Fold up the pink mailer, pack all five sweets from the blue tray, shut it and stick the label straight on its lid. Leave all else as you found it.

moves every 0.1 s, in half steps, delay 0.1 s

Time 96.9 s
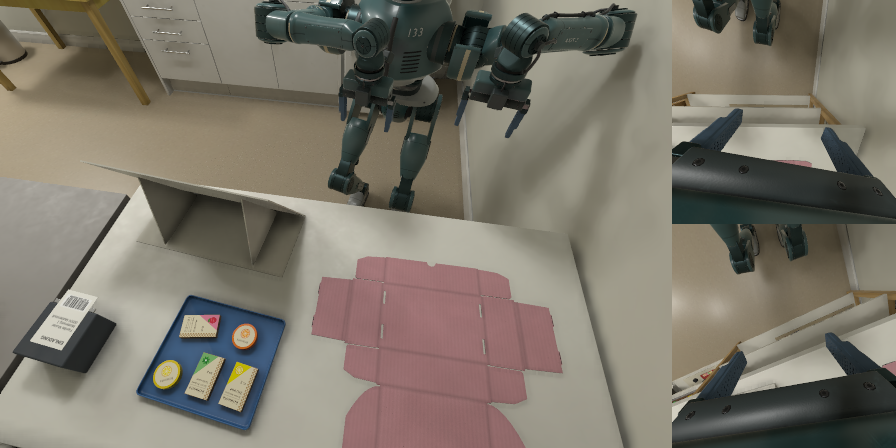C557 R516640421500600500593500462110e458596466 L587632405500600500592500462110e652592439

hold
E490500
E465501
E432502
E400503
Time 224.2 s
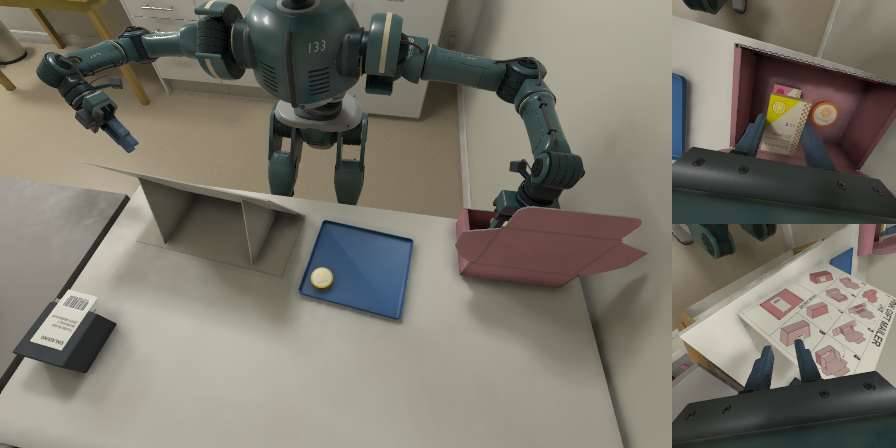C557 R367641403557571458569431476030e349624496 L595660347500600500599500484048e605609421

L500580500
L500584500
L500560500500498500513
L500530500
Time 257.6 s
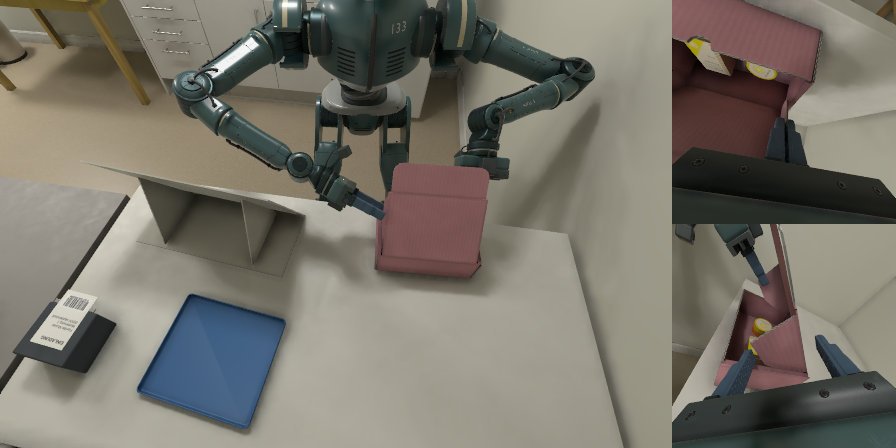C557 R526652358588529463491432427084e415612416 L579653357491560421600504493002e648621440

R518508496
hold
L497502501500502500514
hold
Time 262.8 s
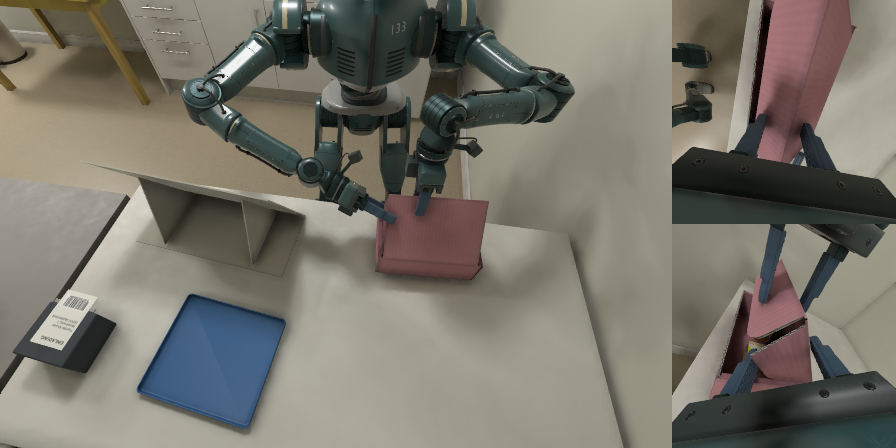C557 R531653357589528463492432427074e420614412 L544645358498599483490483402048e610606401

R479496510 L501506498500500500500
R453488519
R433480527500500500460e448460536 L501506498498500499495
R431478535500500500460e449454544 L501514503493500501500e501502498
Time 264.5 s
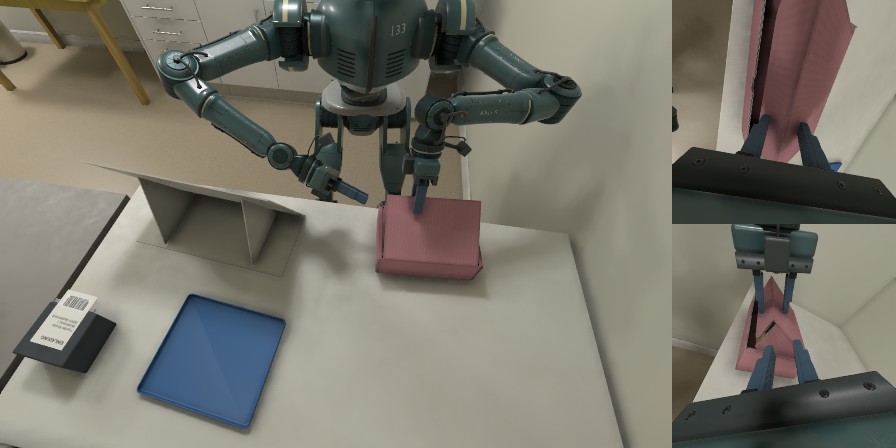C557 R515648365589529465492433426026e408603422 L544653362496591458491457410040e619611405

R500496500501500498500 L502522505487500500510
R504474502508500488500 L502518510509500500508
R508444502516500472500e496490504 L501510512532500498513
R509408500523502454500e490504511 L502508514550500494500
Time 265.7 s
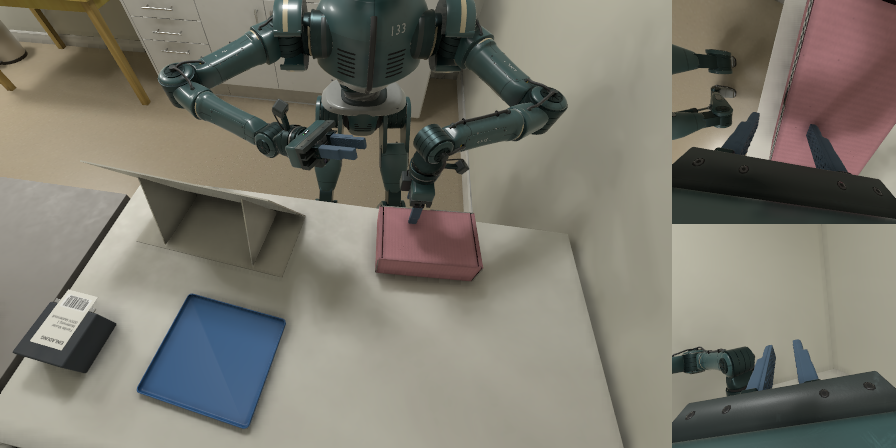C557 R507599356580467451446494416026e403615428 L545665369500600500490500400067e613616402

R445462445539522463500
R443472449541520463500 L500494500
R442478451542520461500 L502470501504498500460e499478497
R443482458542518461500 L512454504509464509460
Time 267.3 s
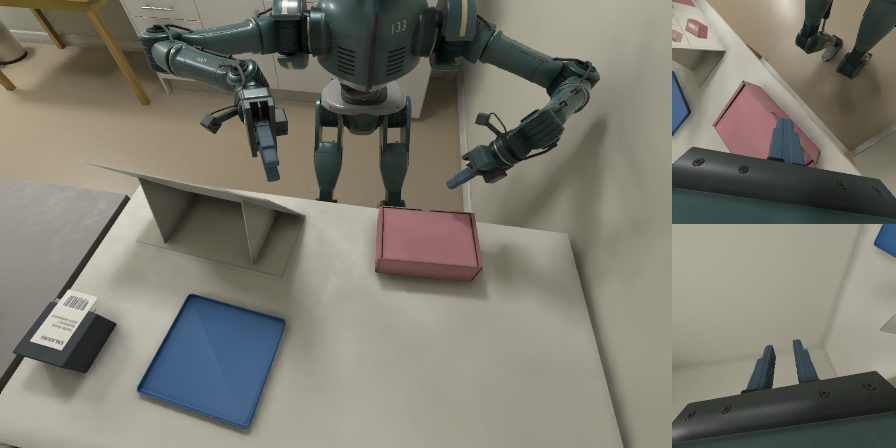C557 R472593336529514405489599511026e399595435 L567649376445583509576546546000e643615429

R497516519532504476500 L547492513577416521500
R500508513520502488500 L541492512567426518500
L536496509555440515500
R500502500501500498500 L520498505534464508500
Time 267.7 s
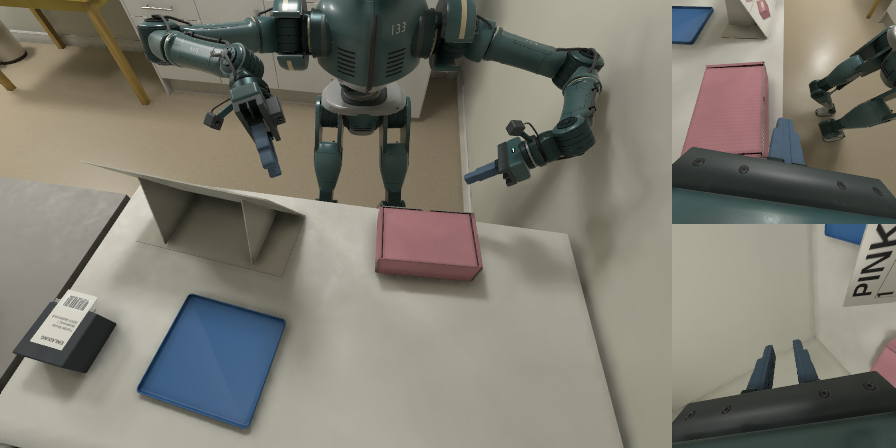C557 R471597339529529409507594533026e398592437 L577647378428568510526514596000e649614440

hold
L500500500
hold
hold
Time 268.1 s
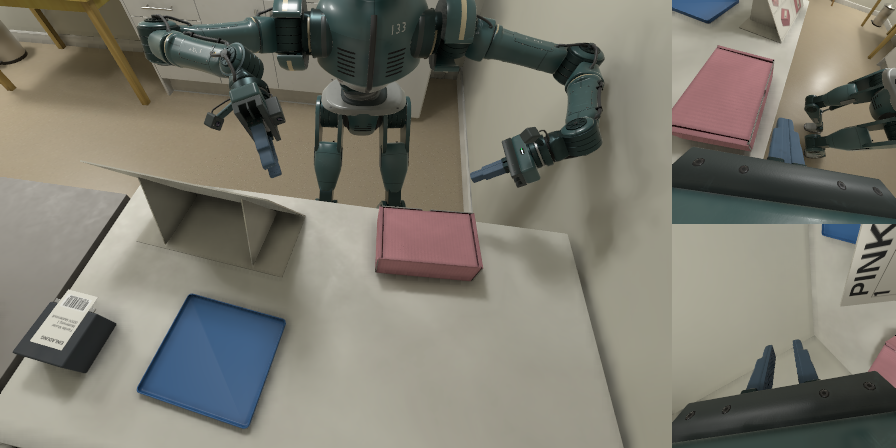C557 R471597339530530409508594533026e398592437 L580647379424564508510500599000e651613444

L500500500500500500500 B500499500
B500496500
B500493500
B500490500
B500488500
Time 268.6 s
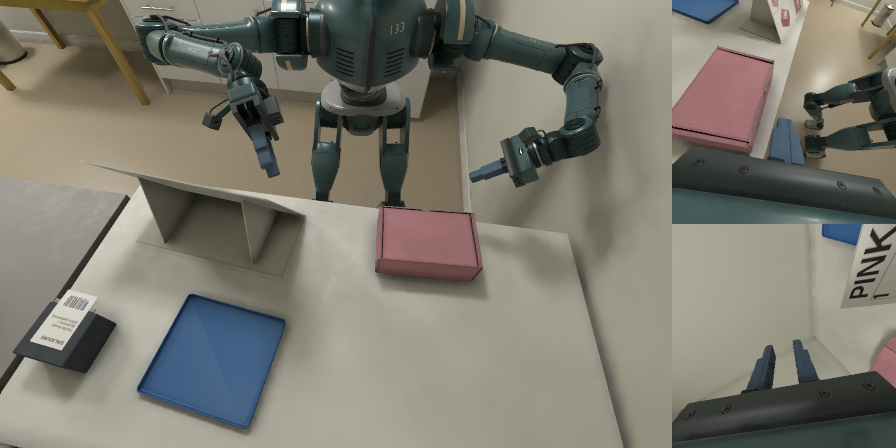C557 R470597339530530409508594533026e397592437 L578647379424564508510500600000e649613444

B500485500
B500482500
B500479500
B499476500
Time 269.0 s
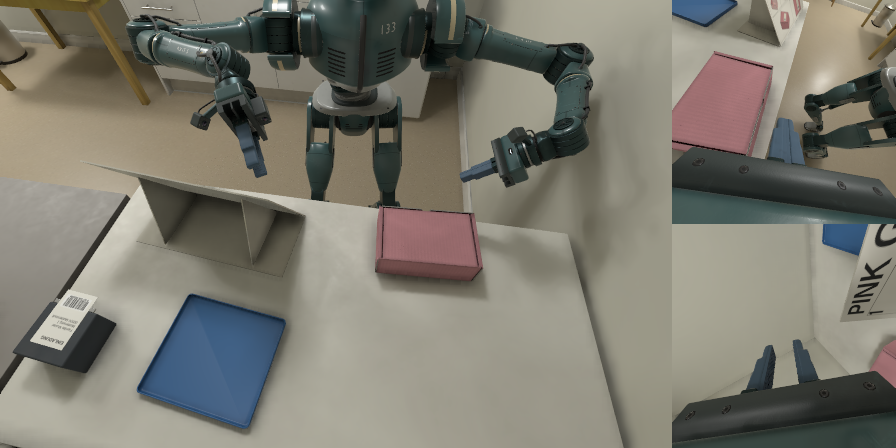C557 R464597340530530409508594533026e391592437 L572647379424564508510500599000e643613444

B499474500
B500472499
B500470499
L498500499 B500468500
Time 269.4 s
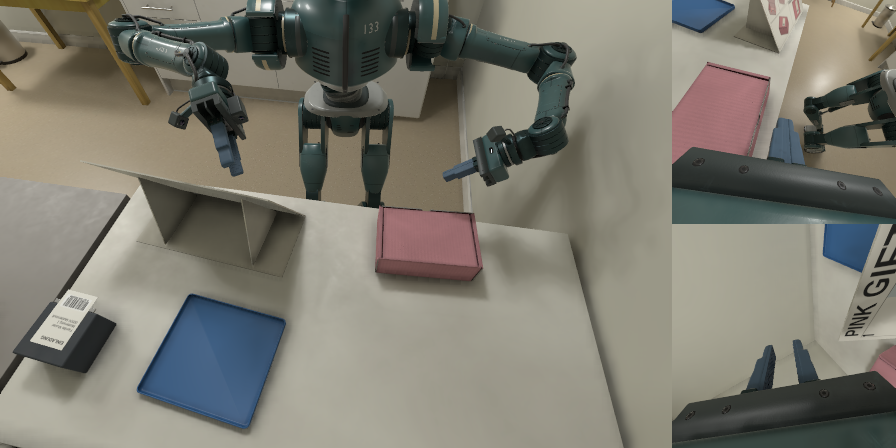C557 R453597340530530409508594533026e380592438 L561647380424564508510500599000e633613445

B499466500
B499464500
B499462500
B500462500
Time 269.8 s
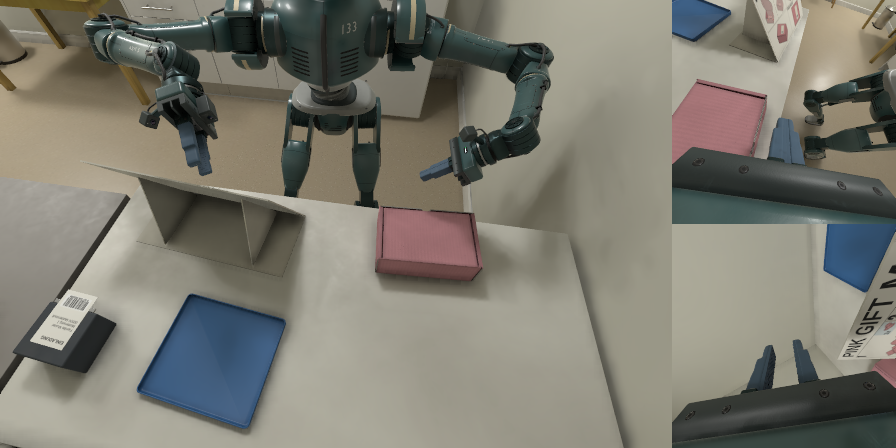C557 R439597341529530409508594533026e366592439 L547647381424564508510500599000e618613445

B500461500
B500460500
B499459500
B499458499
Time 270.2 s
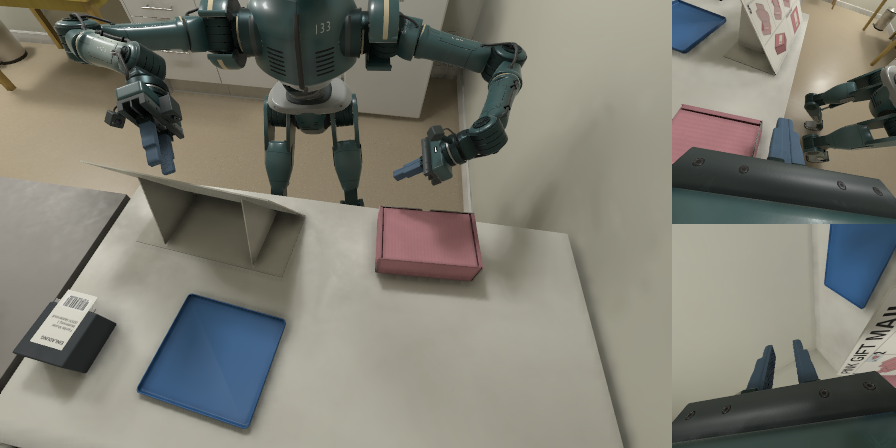C557 R423597342529530409508594533026e350592440 L531647381424564508510500599000e602613446

B499458499
B500459500
B500459500
B500459500
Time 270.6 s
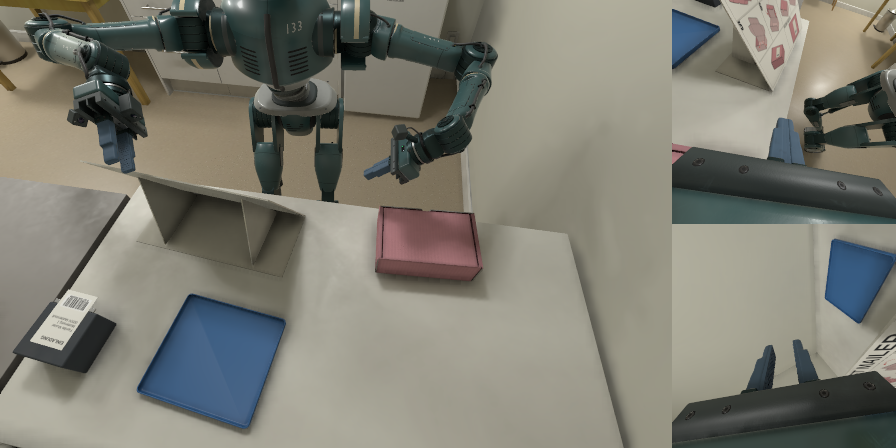C557 R405597343529530409508594533026e332592441 L513647382424564508510500599000e585613447

B499460500
B499461500
B499463499
B500464499
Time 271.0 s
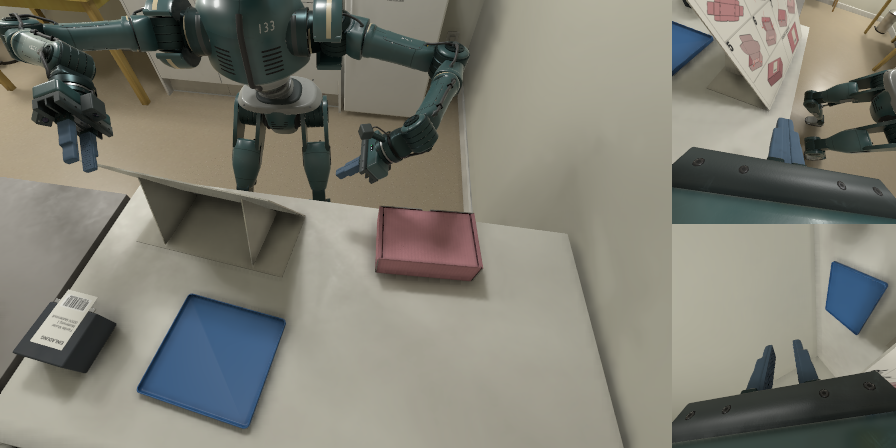C557 R388597344529530409508594533026e315592442 L496647383424564508510500599000e568613448

B500465500
B500467500
B499469500
B499471500
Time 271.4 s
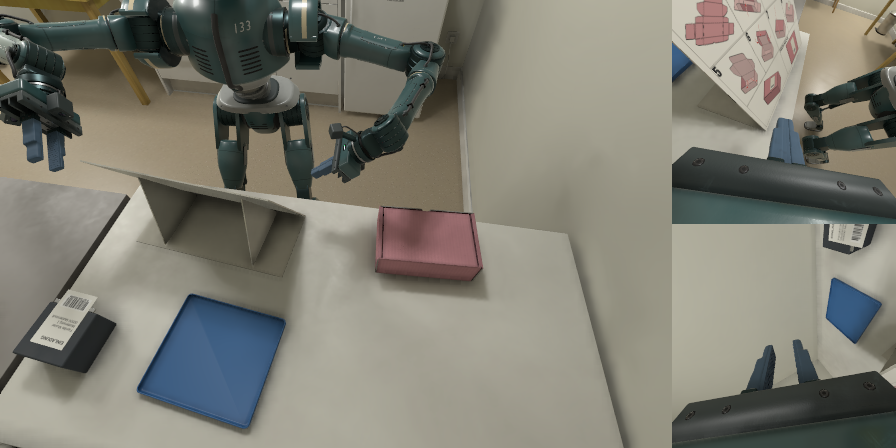C557 R373597345529530409508594533026e300592443 L481647384424564508510500599000e553613448

B500472500
B500475500
B500478500
B500481500
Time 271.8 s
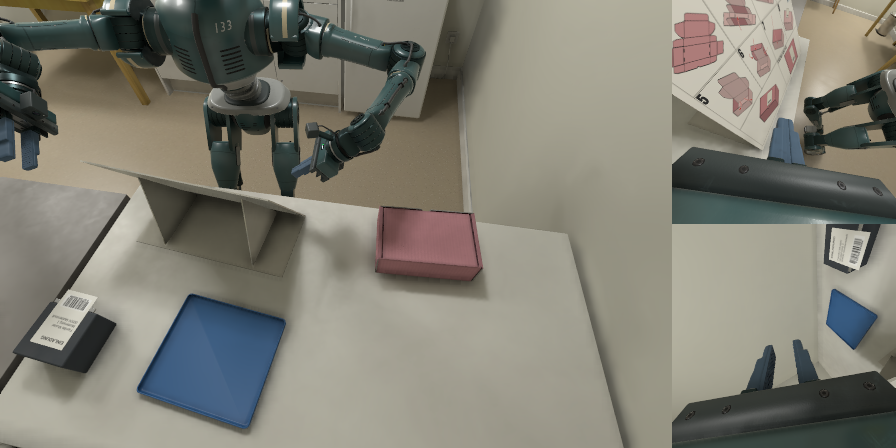C557 R361597345529530409508594533026e289592443 L470647384424564508510500599000e541613449

B500483500
B500486500
B500489500
B500492500
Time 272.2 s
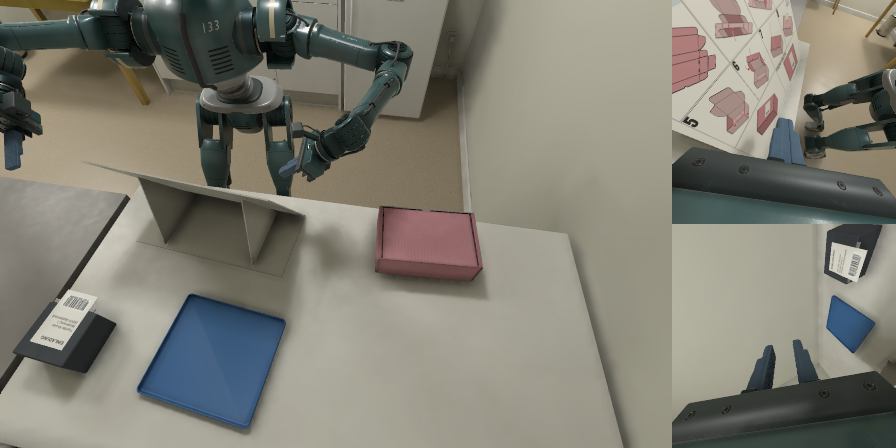C557 R354597346529530409508594533026e282592444 L463647385424564508510500599000e534613449

B499495500
hold
hold
hold
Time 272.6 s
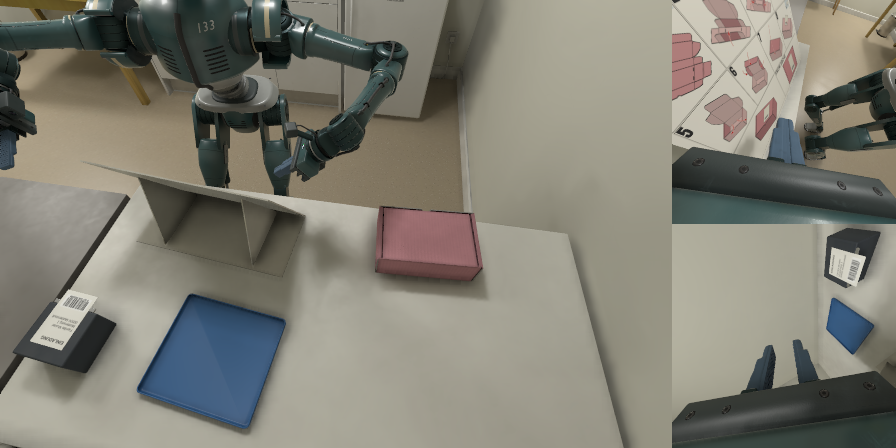C557 R352597346529530409508594533026e279592444 L460647385424564508510500599000e532613450

hold
hold
R485520486
R470544467
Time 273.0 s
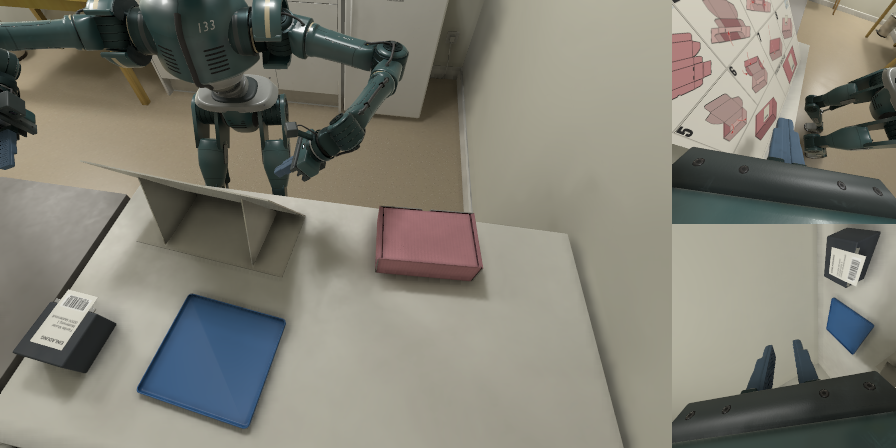C557 R352597346529529409508594533026e279592444 L460647385424564508510500599000e532613450

R455570451
R453582445
R467596450
R484604456
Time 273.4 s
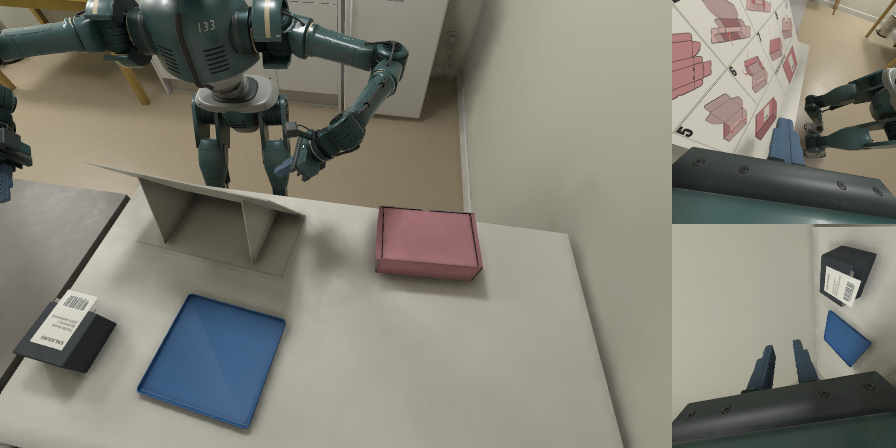C557 R343612336529530409508594533026e279598443 L460647385424564508510500599000e532613450

R501612462
R510614467
R515618474
R517616479
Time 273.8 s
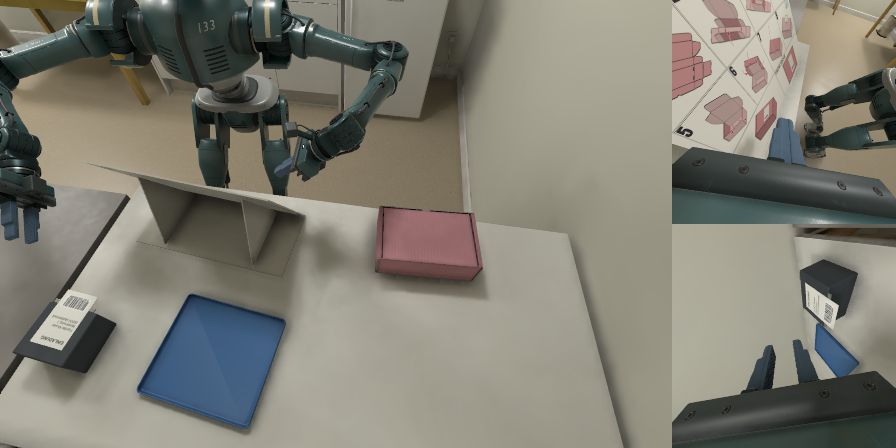C557 R344636328530530409508594533026e281609438 L460647385424564508510500599000e532613450

R516596486
R513574491
R508538497
hold
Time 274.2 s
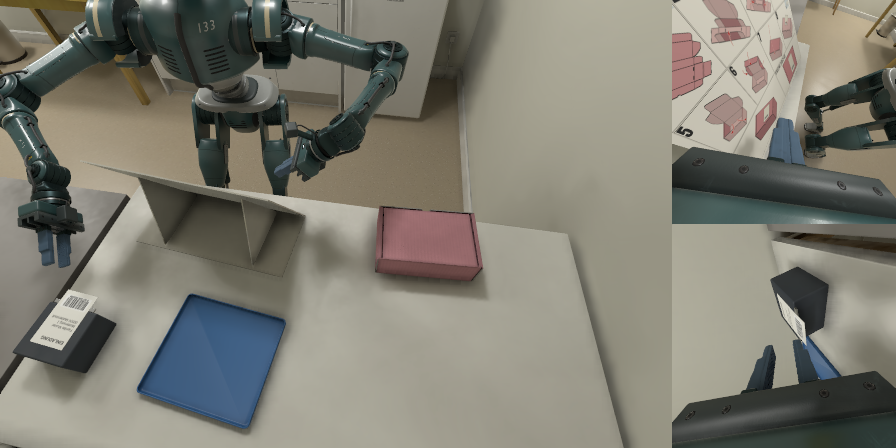C557 R347654326530530409508594533026e286623435 L460647385424564508510500599000e532613450

hold
hold
hold
R528534480485498504500
R552564463472498506500e563612485
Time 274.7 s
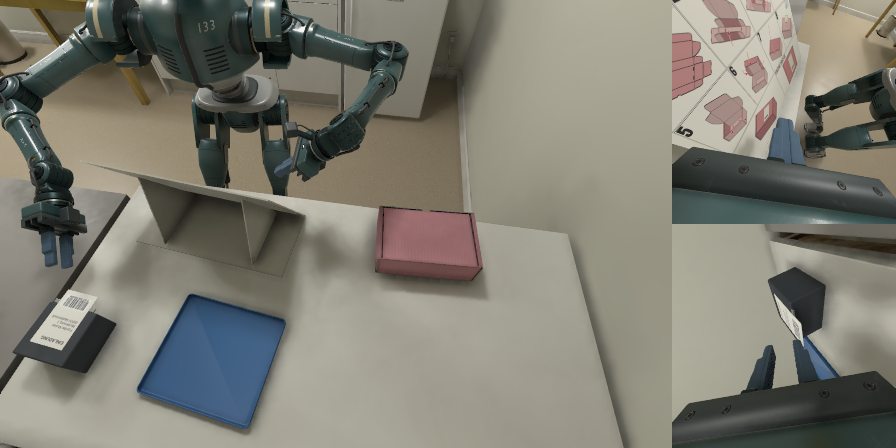C557 R347654326529528409508594532026e286625435 L460647385424564508510500599000e532613450

R551570452475498505500
R528534445485500504490
R516516450492502503500
R512510462497502501478
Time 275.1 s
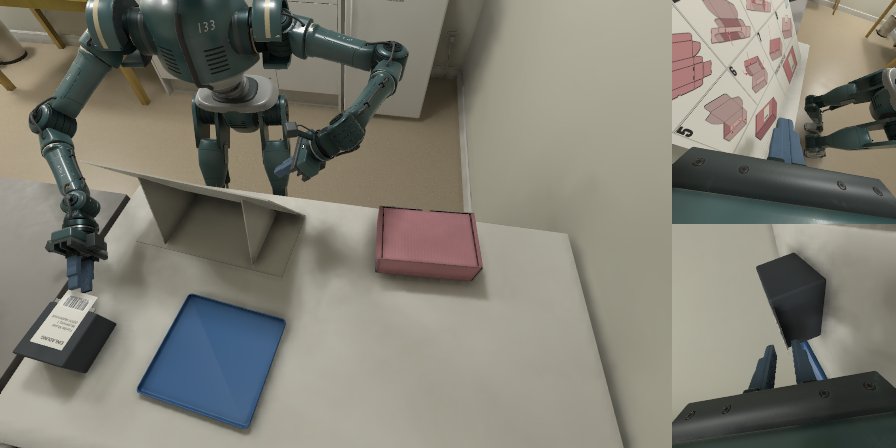C557 R356665315530516406504598518018e300643431 L460647385424564508510500599000e532614450

R508506479500500500500
hold
hold
R501508498
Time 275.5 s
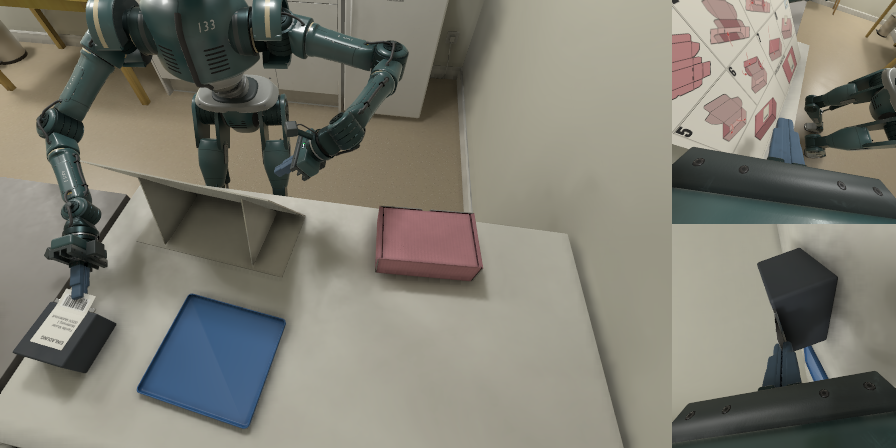C557 R357665312530514406504599516000e305645428 L460646385424564508511500599000e532613450

R504500497510500498500
R502490496518500496500
R502482496521500495500
R501474494520498496500
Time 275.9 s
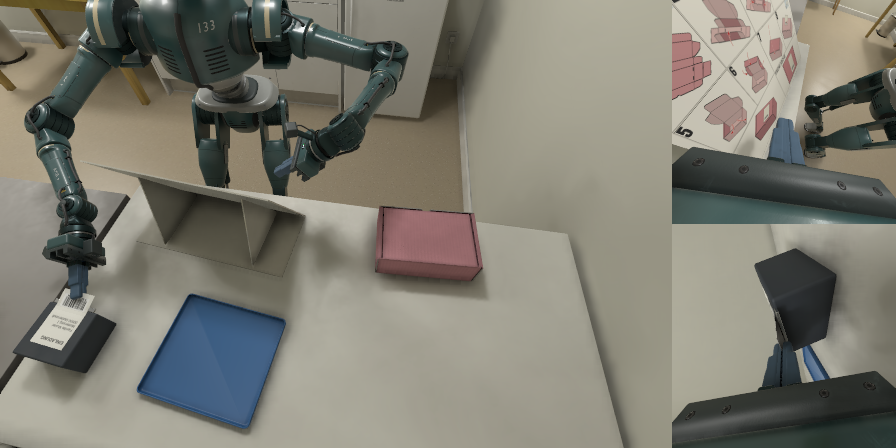C557 R357663311530522407506597525000e302636425 L460647385424564508510500599000e532614450

R500468491520498496500
R497464492518500496500
R498464495518500496500
R498462495515500496500
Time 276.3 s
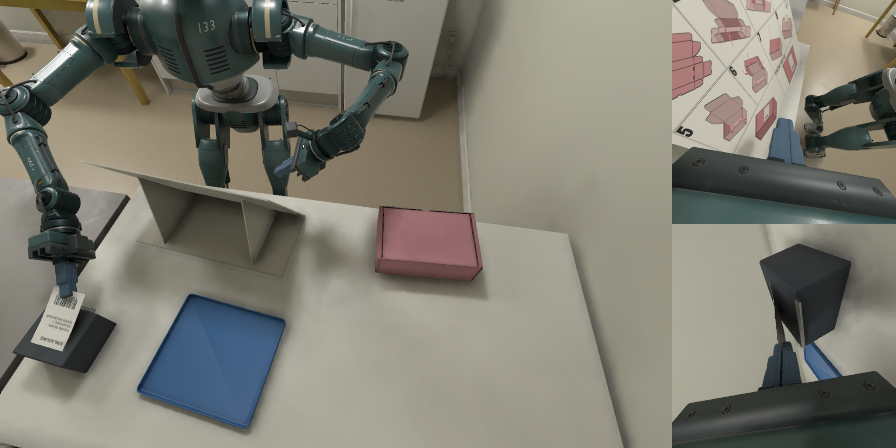C557 R357657310531532410508593536000e301623421 L460647385424564508510500599000e532614450

R497454496
R500450504
R496426516
R492402525
